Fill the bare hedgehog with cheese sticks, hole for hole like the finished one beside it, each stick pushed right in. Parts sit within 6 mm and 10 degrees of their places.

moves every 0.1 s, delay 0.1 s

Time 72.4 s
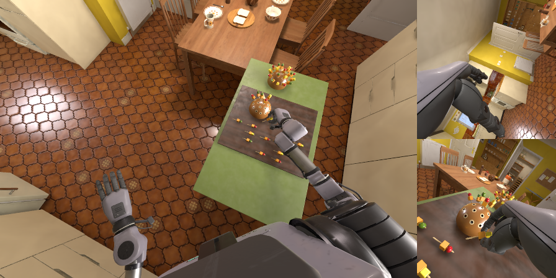C572 R591683343493598519512482598000t513537624i522560625m505545563r488542556l472540551e619635233 L414646250437560549499562422096t515512623i526395624m505394625r484394622l460398603e450625127

R492489511503488487500
R492490511503488488500
R492491511503488488500t509525489i498475488r500501500
R492491512504487487500
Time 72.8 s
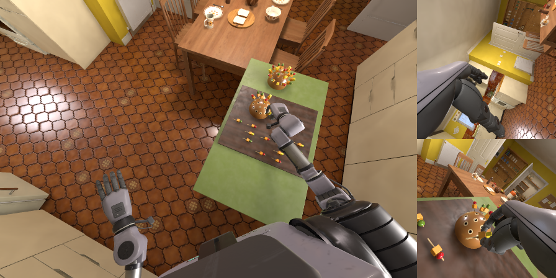C572 R589678348508597524490477597000t513537624i522560625m505545563r488542556l472540551e614638236 L414646249437560549499562422096t515512623i526395624m505394625r484394622l460398603e450625127

R493493512504488487500
R493495511503488487500
R492496511503488487500
R493496511503488487500
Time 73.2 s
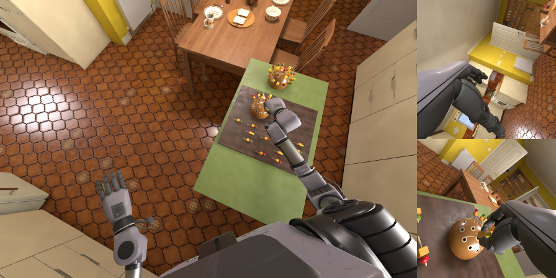C572 R586675353522592531468476592001t515537624i522560625m505545563r488543556l472540551e608641240 L414646250437560549499562422096t515512623i526395624m505394625r484394622l460398603e450625127

R493498510503488487500
R492499511503488487500
R492500511503488487500
R492500511503488488500
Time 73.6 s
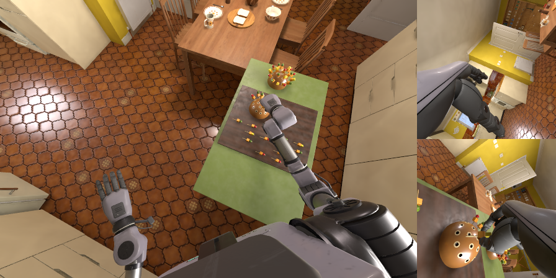C572 R583674359533585540447481583001t515537624i522560625m505545563r488543556l472540551e602644243 L414646249437560549499562422096t515512623i526395624m505394625r484394622l460398603e450625127

R492501511504488488500
R492503510504488488500
R492503510503487487500
R492504510503487486500
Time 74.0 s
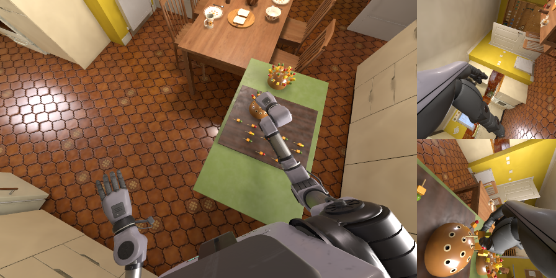C572 R580675364539576552430488570001t515537624i522560625m505545563r488543556l472540551e597646245 L414646249437560549499562422096t515512623i526395624m505394625r484394622l460398603e450625127

R492505510504488487500
R492507510504488486500
R494507510503488486500
R495507511502488486500
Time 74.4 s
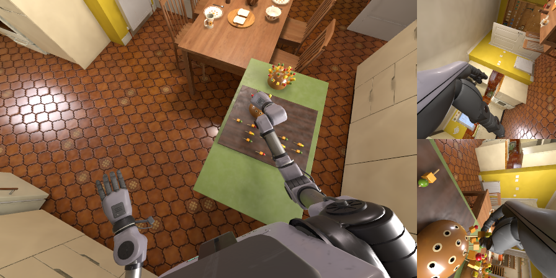C572 R576677369544564563417502556001t515537624i522560625m505545563r488543556l472540551e591647248 L414646249437560549499562422096t515512623i526395624m505394625r484394622l460398603e450625127

R497506510502488487500
R498505508503490489500
R500504504502494493500
hold
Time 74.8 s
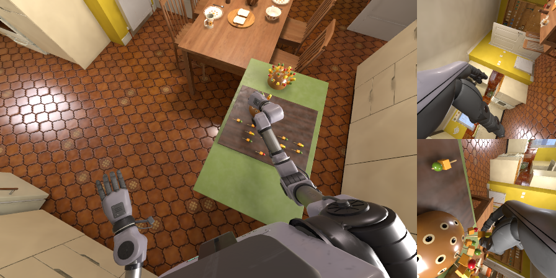C572 R575679373544554572411516542001t515537624i522560625m505545563r488543556l472540551e589647250 L414646250437560549499562422096t515512623i526395624m505394625r484394622l460398603e450625127

hold
R502499501
R503500502500499501500
R503502501
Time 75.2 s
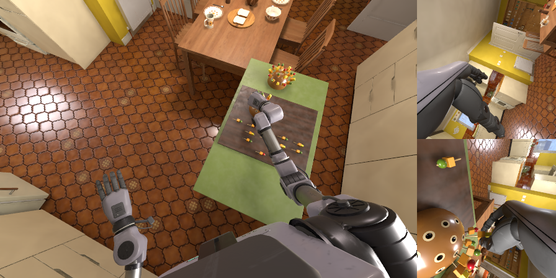C572 R576679373543553573410516542001t515537624i522560625m505545563r488543556l472540551e590647251 L414646249437560549499562422096t515512623i526395624m505394625r484394622l460398603e450625127

R502504500
R502505499
R502505499
R502503499
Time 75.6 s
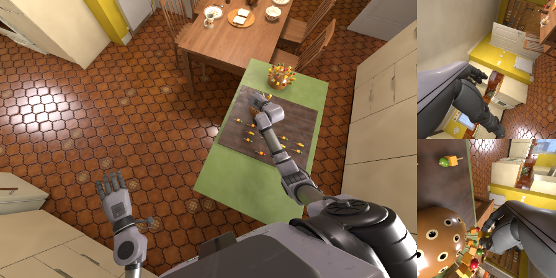C572 R577681373542554573410515541001t515537624i522560625m505545563r488543556l472540551e590647250 L414646249437560549499562422096t515512623i526395624m505394625r484394622l460398603e450625127

hold
R501502500
hold
hold
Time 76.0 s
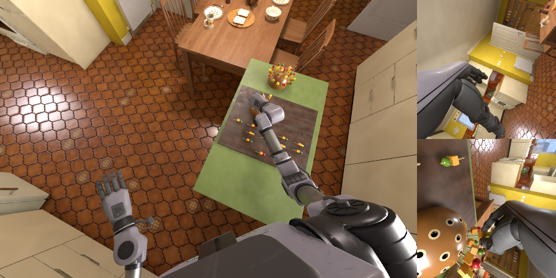C572 R577681373542553573410515541001t515537624i522560625m505545563r488543556l472540551e590647250 L414646250437560549499562422096t515512623i526395624m505394625r484394622l460398603e450625127

R502503499
R503505498
R504507497
R505509497
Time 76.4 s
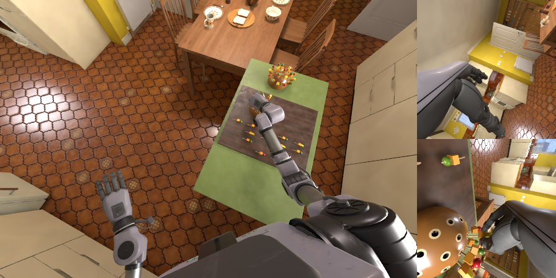C572 R577681373542553573410515541000t515537624i522560625m505545563r488543556l472540551e591647250 L414646250437560549499562422096t515512623i526395624m505394625r484394622l460398603e450625127

R506511497
R506512496
R505510496
hold
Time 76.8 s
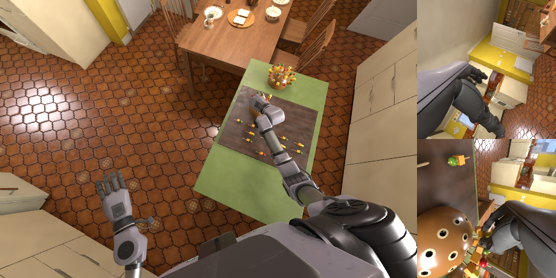C572 R578684373542553574410515541000t514537624i522560625m505545563r488543556l472540551e592647249 L414646250437560549499562422096t515512623i526395624m505394625r484394622l460398603e450625127

hold
R503505498t506518493i498480492
R502503499t502506498i499493498
R501502500t500499500i500500499
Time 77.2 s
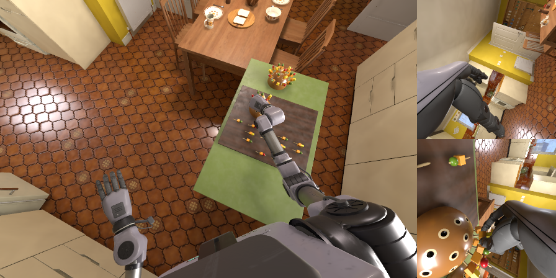C572 R578684373542553574410515541001t514537624i522561625m505545563r488543556l472540551e592647249 L414646250437560549499562422096t515512623i526395624m505394625r484394622l460398603e450625127

R500500500i500500499
R499499500t501499500i500500499
hold
R497497499t501498500i500502500
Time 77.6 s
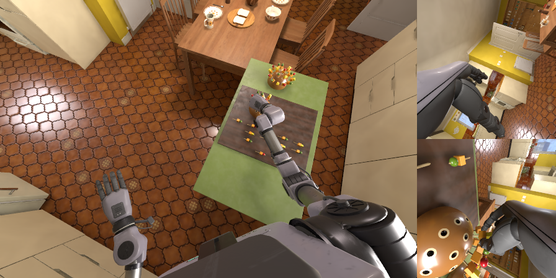C572 R578684373542554573410515541004t514535624i522563625m505545563r488543556l472540551e591647250 L414646249437560549499562422096t515512623i526395624m505394625r484394622l460398603e450625127

R496495496t500497500i500503501
R494492492t500497500i500503501
R494491490t500497500i500501500m500499502r500499502l500499501
R495492490500504504500t501496500m500499505r500499505l500499504
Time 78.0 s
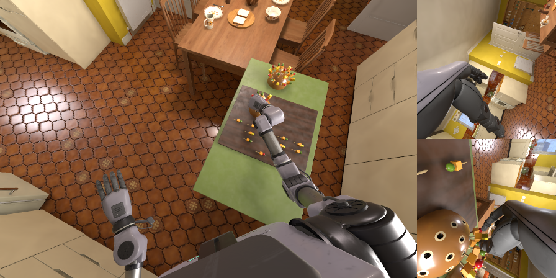C572 R576680370542554573410515541009t514532624i522565625m505545563r488543556l472540551e591647247 L414646249437561549499562422096t515512623i526395624m505394625r484394622l460398603e450625127

R496495491499508509500t501496500m500500506r500499505l500499504
R497498492498511513500t501495500i500502500m500500506r500499505l500499505
R499501492498512514500m500500506r500499505l500499504
R500503492498512514500m500499505r500499504l500499504
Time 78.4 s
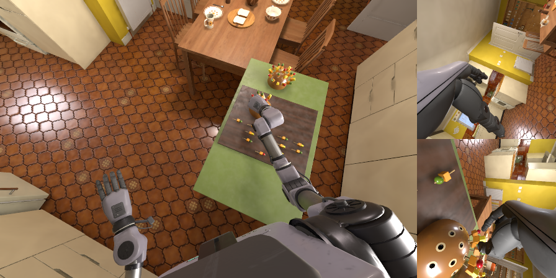C572 R575680366543563565416501554014t515526624i522566625m505544571r489541563l473538557e591648244 L414646250437560549499562422096t515512623i526395624m505394625r484394622l460398603e450625127

R500503491497512514500r500499503
R500503492496513514500
R500505491496513514500
R500506490497512514500
